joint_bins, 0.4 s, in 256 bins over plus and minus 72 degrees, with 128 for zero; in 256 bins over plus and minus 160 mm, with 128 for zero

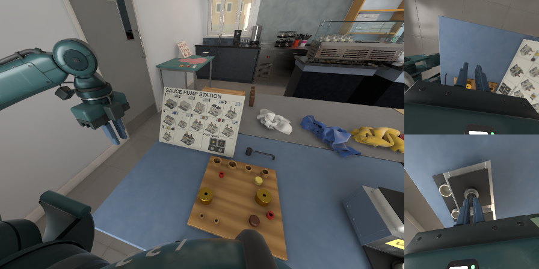R joints 125 76 -120 93 -82 93 -73, 426 -469 210, 0 1 -100, 100 -4 0, 9. L joints 120 82 -98 123 106 -106 -49, 327 352 261, 0 0 -100, 100 -4 0, 17. Torso joints 359. Base. Camera 111 26 518, 74 24 -63, 30 -95 0

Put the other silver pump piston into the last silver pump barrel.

130 128 123 128 128 125 128 0 128 128 128 128 128 128 128 40 127 128 128 128
